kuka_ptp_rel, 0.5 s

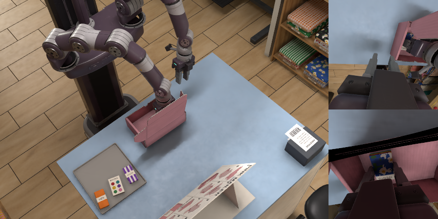R joints -31 63 7 82 -1 29 34, 458 45 19, 0 -1 -100, -5 -100 1, 55. L joints 8 29 15 116 39 20 -44, 417 189 137, 9 -21 -97, -1 -98 21, 34. Torso joints 766. Base. Camera 1298 -513 1584, -46 31 -83, 63 77 -7

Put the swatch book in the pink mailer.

R: PTP_REL {A1 0.22, A2 0.06, A3 0.08, A4 0.01, A5 0.06, A6 -0.24, A7 -0.55}
R: GRIP(66.7)
L: PTP_REL {A1 -0.26, A2 -0.02, A3 -0.15, A4 0.22, A5 -0.30, A6 -0.29, A7 0.75}
